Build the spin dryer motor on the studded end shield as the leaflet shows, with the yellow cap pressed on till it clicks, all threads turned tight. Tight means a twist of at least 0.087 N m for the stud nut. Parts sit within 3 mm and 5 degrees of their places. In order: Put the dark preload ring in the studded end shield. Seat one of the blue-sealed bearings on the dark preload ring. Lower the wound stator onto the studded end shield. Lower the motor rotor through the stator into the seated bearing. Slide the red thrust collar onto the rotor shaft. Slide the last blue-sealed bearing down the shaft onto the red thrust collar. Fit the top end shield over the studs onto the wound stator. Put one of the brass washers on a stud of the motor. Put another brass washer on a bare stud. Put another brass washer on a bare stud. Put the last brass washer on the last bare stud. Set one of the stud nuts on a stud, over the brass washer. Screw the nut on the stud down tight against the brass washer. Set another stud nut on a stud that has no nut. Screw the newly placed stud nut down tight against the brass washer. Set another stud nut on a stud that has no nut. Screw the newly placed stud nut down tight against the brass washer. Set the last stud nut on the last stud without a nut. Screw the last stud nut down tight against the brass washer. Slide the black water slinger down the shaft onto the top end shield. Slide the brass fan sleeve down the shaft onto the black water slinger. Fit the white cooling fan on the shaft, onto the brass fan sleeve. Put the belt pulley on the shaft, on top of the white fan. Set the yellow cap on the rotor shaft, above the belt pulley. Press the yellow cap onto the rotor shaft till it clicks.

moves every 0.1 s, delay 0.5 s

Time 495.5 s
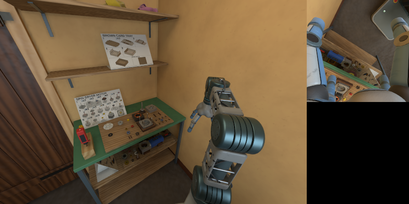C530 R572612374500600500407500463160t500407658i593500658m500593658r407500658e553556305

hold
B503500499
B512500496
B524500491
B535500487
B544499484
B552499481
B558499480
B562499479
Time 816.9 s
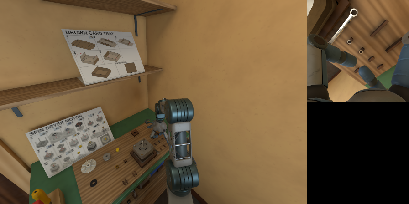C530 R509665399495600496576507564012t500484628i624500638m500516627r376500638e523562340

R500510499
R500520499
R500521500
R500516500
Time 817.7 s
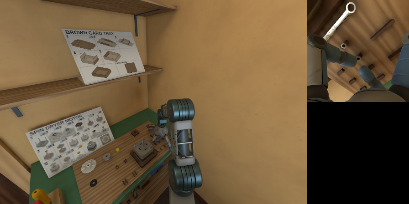C530 R510675399491600499574507567012t500484628i624500638m500516627r376500638e526564345

Rt500505500m500495500
hold
Rt500505500m500495500
Rt500505500m500495500
Rt500505500m500495500
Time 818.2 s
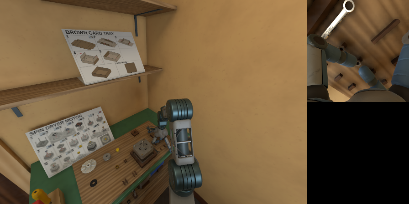C530 R510678400491600499574507567012t500484628i624500638m500516627r376500638e525565347

Rt500501499m500499499
Rt500502496i498500502m500497496r502500502
Ri495500505r505500505
Rt500502497i493500506r507500506
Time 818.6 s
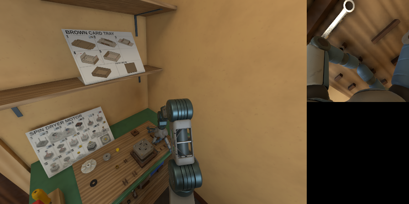C530 R510678400491600499574507567003t500489628i624500638m500511627r376500638e525565347

Ri493500506r506500505
R500495500t500502499r505500504
R500486500i495500504r505500504
R500474500i498500502r505500504
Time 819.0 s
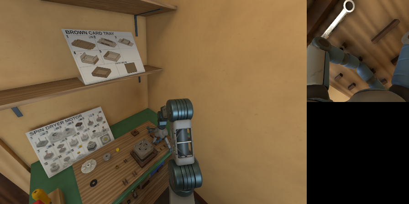C530 R510678400491600499574507567002t500490628i623500639m500511628r377500639e525565347

R499464500
R498457499m500497498r501500500
R496452498r498500499
R493451497499498500500
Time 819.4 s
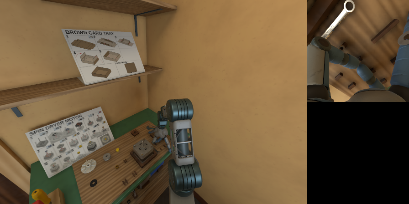C530 R510677399491600499574507567002t500490628i616500645m500511628r384500645e525565347

R489454495499495500500r503500502
R488464495500486499500r501500501
R490477495500474499500
R491486496499465499500r501500500
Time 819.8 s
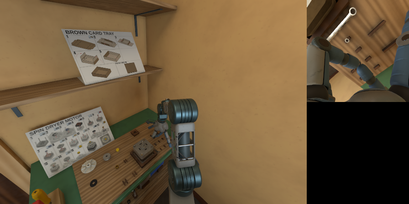C530 R510660399491600500574507567002t500490628i615500646m500511627r388500648e526561339

R491490497499463499500r499500499
R490491496500463499500
R489492495501463499500r503500502
R488494494501463500500e501501501
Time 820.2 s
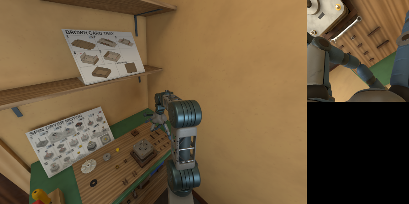C530 R505642397492600499562506578002t500490628i615500646m500511628r388500648e526558331

R487495494500463500500e501501501
R487497494500464499500
R486499494501464499500
R486500493501463500500
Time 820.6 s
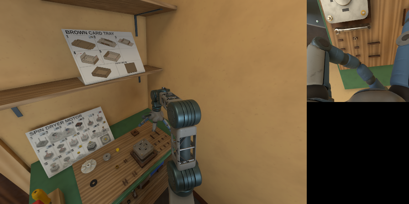C530 R501638395496600495511505599002t500490628i615500646m500511628r387500647e525558331

R487500493501463500500
R487501494501463500500
R487502494501464500500
R488504494500464500500
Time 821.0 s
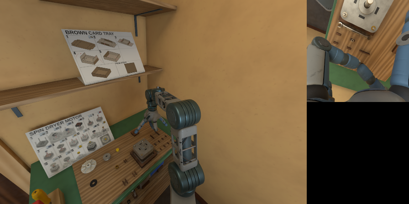C530 R496636393499600495464505593002t500490628i615500646m500511628r391500650e524559331

R488506494500463501500
R488508495501463501500
R490509495501463501500
R492510496501463501500
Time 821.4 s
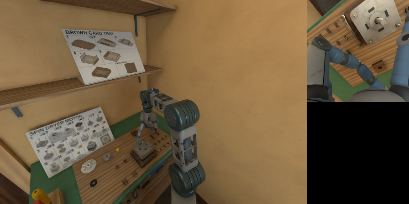C530 R490636390502600496416503554002t500490628i615500646m500511628r391500650e523559330

R494512497500463501500
R495513497500464501500
R496514498500464501500
R497514498501463501500
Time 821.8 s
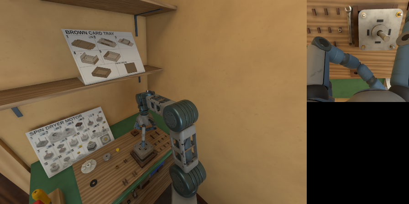C530 R485639388502600498400502500002t500490628i615500646m500511628r391500650e522559330

R499514499500463501500
R499511499500472501500
R500505500500487501500
hold
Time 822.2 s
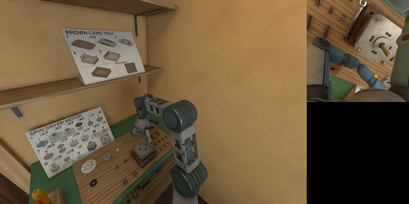C530 R482644387501600499411501453002t500490628i615500646m500511628r391500650e522560330

hold
hold
R500501500500500500500
R500503500
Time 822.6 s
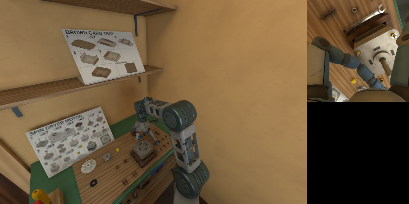C530 R481650386500600500447500415002t500490628i615500646m500511628r391500650e522561331

R501505500
R501505500
R501505500
R500505500
R500506500
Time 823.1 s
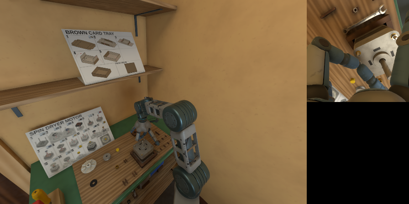C530 R482650386500600500448500415002t500490628i615500646m500511628r391500650e522561332

R500506500
R500505500
R500505500
R500505500
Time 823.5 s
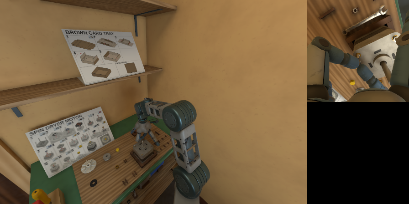C530 R482652386500600500448500415002t500490628i615500646m500511628r391500650e522561332

hold
hold
hold
R500501500500499500500t500501499m500499499
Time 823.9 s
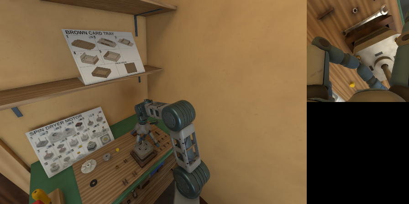C530 R482655386500600500448500415002t500490628i615500646m500511628r391500650e521561333

Rt500499500m500500499
Rt500498500m500502500
R501500500499500498500t500495500m500505500
R501500500495500490500t500495500i503500498r496500497
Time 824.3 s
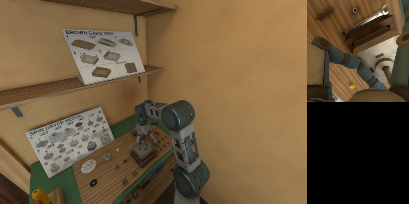C530 R482656386500600500448500415002t500490628i615500646m500511628r391500650e521561333

R501501501490500481500i506500495r491500493
R499502501488500479500i506500495r489500491
R499502500489500480500i506500495r490500492
R500501498491500484500i505500496r493500494
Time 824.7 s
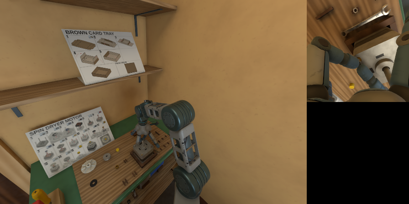C530 R482656386500600500449500414002t500489628i615500646m500511627r391500650e521562333

R498501496495500491500
Rr497500498
R502500498500500498500
Ri501500499
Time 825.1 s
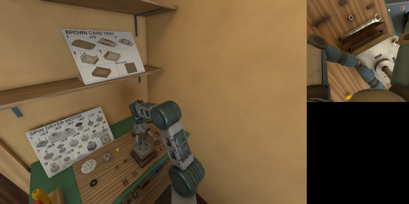C530 R483657386521597487449500414012t500484628i619500643m500515628r384500644e509566340

R499501500
hold
Rt500503500m500497500
Rt500505500m500495500
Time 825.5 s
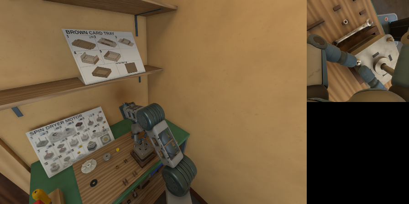C530 R483657385534592479449500414012t500484628i623500639m500516628r377500639e495572345

Rt500505500m500495500
R500500500t500505500m500495500
Rt500505500m500495500
R500500500500509500500t500501499m500499499
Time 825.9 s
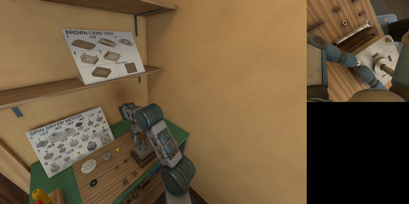C530 R483657385535591479449500414012t500484628i624500638m500516628r376500638e494572345

R499501500500522500500t500502497i499500501m500497496r502500501
R499502501500528501500i497500503r503500503
R500501501500526501500i496500504r504500504e532501511
R502499500499524500500i496500504r507500505
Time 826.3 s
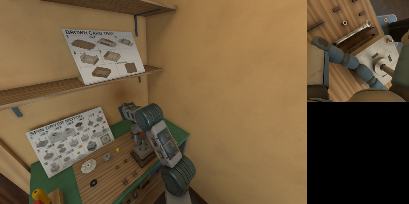C530 R483657385535591479449500414002t500489628i624500638m500511628r376500638e494572345

R501499500499524500500i497500503r505500504
R501499500500523501500e508491507
R501500499500525502500i498500502m500496497r505500504
R501500499500535501500t500503497i498500502r506500505e510497507
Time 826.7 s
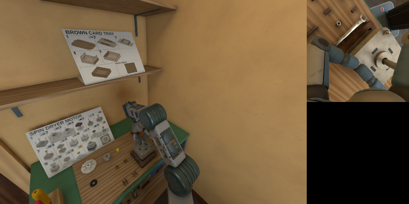C530 R483657385528591471428501431002t500489627i623500639m500510627r378500639e500574348

R500500499500547501500t500503497i497500502m500495496r506500504e515498505
R500500499500554501500t500504496i497500502m500495496
R500500499499558501500i497500502m500494495r501500500
R499500499499560501500t500505496i494500504r504500502
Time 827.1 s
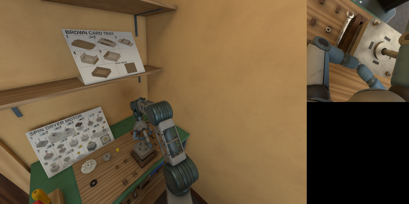C530 R483657385519591464410501456002t500490628i619500643m500511627r383500644e506571351

R499500500500560501500i493500505r506500504
R499500500500559501500i493500505m500493494r507500504
R499500500500558500500t500506495i493500505r507500504
R499500500500541500500m500492493r505500503
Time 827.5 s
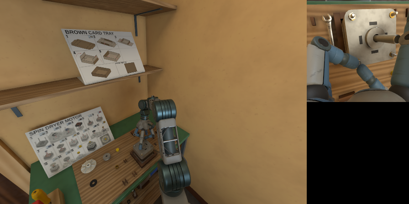C530 R482657385492592461403501523002t500489628i616500645m500510627r389500649e510569351

R500500500500517500500r505500503
Ri500500499r504500502
hold
Rt500505495i501500499
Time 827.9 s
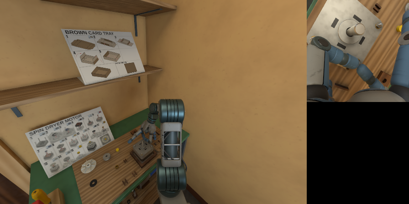C530 R481657385465591479448500585002t500489627i610500649m500510627r393500651e516561339

Rt500502498m500496497r499500500
R499500500t500499500i499500501m500501500
R499500500500491500500t500497500m500503500
R499500500500479500500t500495500i499500501m500505500
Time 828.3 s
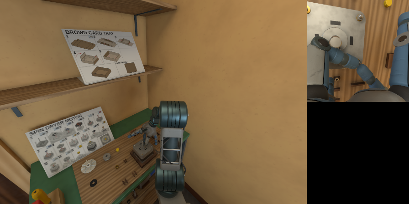C530 R481657386459591498494500600002t500490628i605500653m500510627r400500655e515558330

R500500500500464499500i503500498r495500497
R499499499500450499500i511500493r488500493
R499500498499443500500i513500491r483500489
R501500497499441500500i512500491r483500488
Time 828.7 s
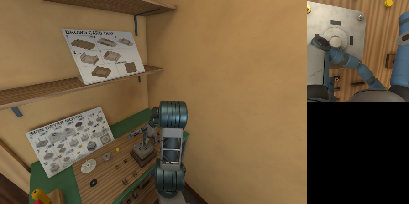C530 R481657386459591498493500600002t500489628i606500652m500510627r401500655e515558330

R502500498500441500500i508500493r487500490
R501500499500441500500i506500495r492500493
R501500499500446499500i505500495r495500495
R501500500500454499500e488503496
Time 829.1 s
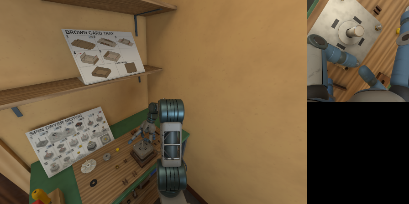C530 R480656385469592474436500577011t500485628i611500649m500515627r393500651e515562341

R502500501501458499500e489502490
R500500501501464499500e490505488
R500500500501471499500
R499500500501475499500e480508488
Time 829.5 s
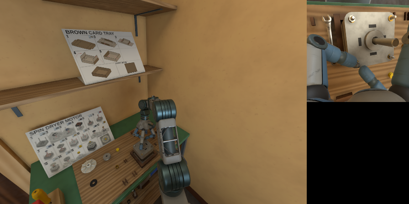C530 R482656384496591460400499509012t500485628i620500642m500515627r379500641e510569352

R499501499501476500500
R499501499502471499500
R501502499502458498500
R501501500502453498500
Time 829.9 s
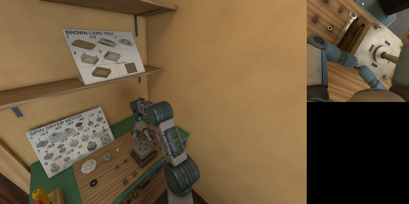C530 R483657385521591465415499447012t500485628i624500639m500515627r376500639e505572350

R501500500502470498500
hold
hold
hold
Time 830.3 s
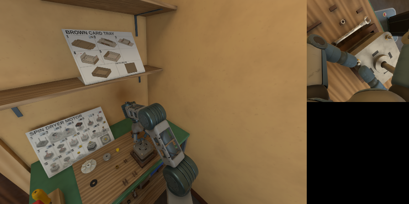C530 R483657385533592478449498414012t500485628i624500638m500515627r376500638e497573346

hold
hold
R500500500e495497499
Rt500504500m500497500e494496498
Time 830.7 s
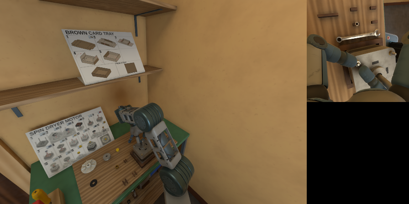C530 R483657386540592493483500401012t500485628i624500638m500515627r376500638e493569340

Rt500505500m500495500
Rt500505500
Rt500505500m500495500
R499500500500501500500t500505500m500495500
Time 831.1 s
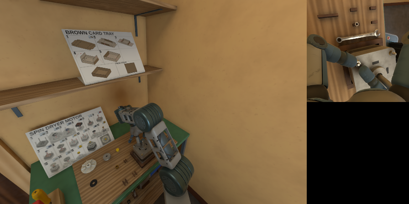C530 R484657386540591493483500402012t500485628i624500638m500515627r376500638e493569340

R499500500500510500500t500501499m500498499
R500501500500521500500t500503495i498500502m500495494r502500502
R500502500499533500500t500505492i494500505m500492490r506500505
R500501500500541500500t500506493i493500506m500491491r507500506
